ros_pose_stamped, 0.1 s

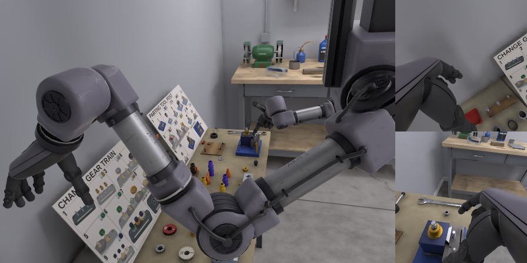R 334 -521 112, 48 -5 -88, -19 -98 -5, 56, tips 15 -2 124, 25 94 126, 5 43 74, -11 40 66, -27 37 59. L 593 425 437, 0 0 -100, -100 0 0, 96, tips 15 12 123, 26 -105 124, 5 -106 125, -16 -106 122, -40 -102 103. Base. Camera 209 755 759, 28 -85 -45, -96 -28 -8
right_pose: {position: {x: 0.3338, y: -0.5214, z: 0.1118}, orientation: {x: 0.963, y: -0.099, z: 0.250, w: 0.000}}
right_gripper: {position: 0.0556}
right_thumb: {thumb_x: 0.0148, thumb_y: -0.0017, thumb_z: 0.1242}
right_index: {index_x: 0.0248, index_y: 0.0943, index_z: 0.1256}
right_middle: {middle_x: 0.0050, middle_y: 0.0435, middle_z: 0.0742}
right_ring: {ring_x: -0.0113, ring_y: 0.0403, ring_z: 0.0657}
right_little: {little_x: -0.0270, little_y: 0.0374, little_z: 0.0594}
left_pose: {position: {x: 0.5925, y: 0.4253, z: 0.4368}, orientation: {x: -0.707, y: 0.707, z: 0.000, w: 0.000}}
left_gripper: {position: 0.0960}
left_thumb: {thumb_x: 0.0150, thumb_y: 0.0120, thumb_z: 0.1231}
left_index: {index_x: 0.0259, index_y: -0.1054, index_z: 0.1244}
left_middle: {middle_x: 0.0050, middle_y: -0.1062, middle_z: 0.1253}
left_ring: {ring_x: -0.0161, ring_y: -0.1064, ring_z: 0.1217}
left_little: {little_x: -0.0397, little_y: -0.1020, little_z: 0.1032}
base: {forward: 0.0000, left: 0.0000, turn_left: 0.000}

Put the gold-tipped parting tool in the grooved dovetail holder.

right_pose: {position: {x: 0.3340, y: -0.5223, z: 0.1122}, orientation: {x: 0.963, y: -0.099, z: 0.250, w: 0.000}}
right_gripper: {position: 0.0558}
right_thumb: {thumb_x: 0.0147, thumb_y: -0.0017, thumb_z: 0.1241}
right_index: {index_x: 0.0250, index_y: 0.0948, index_z: 0.1256}
right_middle: {middle_x: 0.0050, middle_y: 0.0433, middle_z: 0.0736}
right_ring: {ring_x: -0.0116, ring_y: 0.0408, ring_z: 0.0654}
right_little: {little_x: -0.0274, little_y: 0.0379, little_z: 0.0587}
left_pose: {position: {x: 0.5926, y: 0.4246, z: 0.4366}, orientation: {x: -0.707, y: 0.707, z: 0.000, w: 0.000}}
base: {forward: 0.0020, left: -0.0207, turn_left: 0.000}
